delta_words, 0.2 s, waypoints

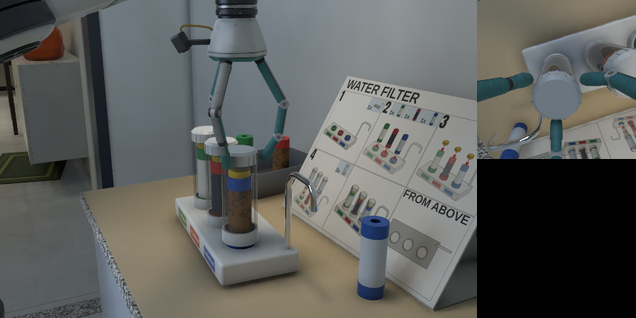R -2 220 754, 0 100 -1, 45 0 89, 63, tips 0 -38 200, 33 19 199, -33 19 199. Base. Camera 409, 0 29 96, 100 1 0

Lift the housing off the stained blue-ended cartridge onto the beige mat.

R up 1 near 1 tipaway 1 cw 36 open 1t500500500i500500500m500500500 B500500500
